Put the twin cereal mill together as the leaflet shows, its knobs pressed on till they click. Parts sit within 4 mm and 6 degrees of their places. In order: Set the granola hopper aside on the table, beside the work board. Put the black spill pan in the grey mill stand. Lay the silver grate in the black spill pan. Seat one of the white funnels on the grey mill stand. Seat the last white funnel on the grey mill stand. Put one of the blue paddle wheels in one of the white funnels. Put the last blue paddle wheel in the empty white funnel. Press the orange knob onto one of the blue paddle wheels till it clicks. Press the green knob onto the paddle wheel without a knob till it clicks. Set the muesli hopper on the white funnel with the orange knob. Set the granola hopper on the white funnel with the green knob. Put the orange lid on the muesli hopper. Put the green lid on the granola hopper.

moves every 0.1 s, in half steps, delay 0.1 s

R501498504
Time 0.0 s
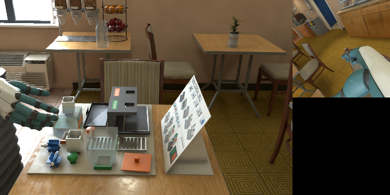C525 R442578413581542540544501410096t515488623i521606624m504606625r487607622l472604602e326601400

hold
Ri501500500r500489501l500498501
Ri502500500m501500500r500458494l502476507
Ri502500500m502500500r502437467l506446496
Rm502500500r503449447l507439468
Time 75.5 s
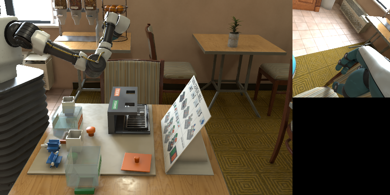C525 R442621666485599491432497574024t515527625i524567626m506567625r490540566l478539560e438616595

hold
hold
hold
hold
hold
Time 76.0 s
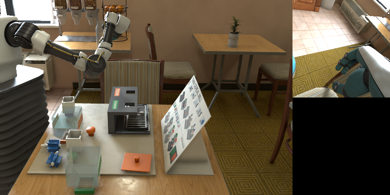C525 R442621668485598491432497574024t515527625i524567626m506567625r490540566l478539560e438616596

R495500497500498500500
R485514486500490500500
R471530470499482498500
R458546450501472497500
R448558439501464497500
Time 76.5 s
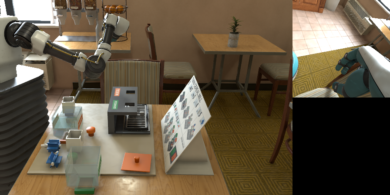C525 R438626664487599489426497567024t515527625i524567626m506567625r490540566l478539560e438617588

R445562436502460499500
R445564436502460499500
R446564438501460497500
R446564438499460498500
R446564438499460498500
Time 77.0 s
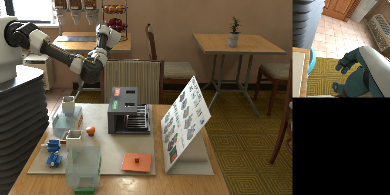C525 R425643647493599487407498538024t515527625i524567626m506567625r490540566l478539560e437614571

R446564438499460498500
R449560441501462497500
R452556444502466499500
R462544456500474500500
R473530469500482500500
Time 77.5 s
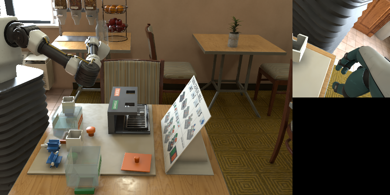C525 R413659632499599486400500506024t515527625i524567626m506567625r490540566l478539560e434614562

R485514486500490500500
hold
R498498501
hold
hold
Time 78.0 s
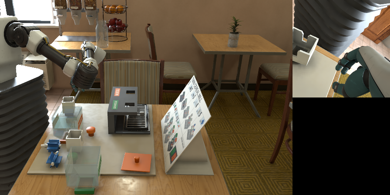C525 R410663629500599486400500499024t515527625i524567626m506567625r490540566l478539560e433615561

hold
hold
R499498503
R499498504
hold
hold
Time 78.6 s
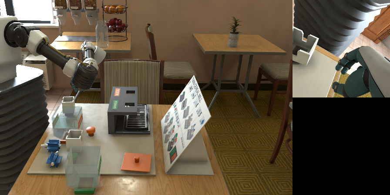C525 R410663629500599486400499500024t515527625i524567626m506567625r490540566l478539560e433616561

hold
R496494501
R496482501e496492499
R498466501e492482501
R500450500e491468499
R498442501e496458499
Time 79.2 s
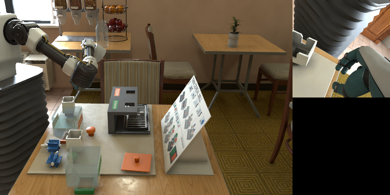C525 R410657629500599486400500500024t515527625i524567626m506567625r490540566l478539560e432613561

R498442501e497454499
R498448501e494462500
R498454501e490468501
R498452501e492466501
R498454501e492466501
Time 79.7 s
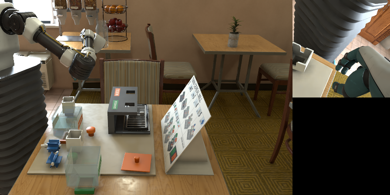C525 R410643629500599486400500500024t515527625i524567626m506567625r490540566l478539560e430603562

R496454501e492464501
R496458501e490468501
R498468501e487476500
hold
hold
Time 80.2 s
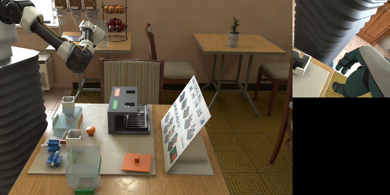C525 R410635629500599486400500499024t515527625i524567626m506567625r490540566l478539560e427597562

hold
hold
hold
hold
B501501496
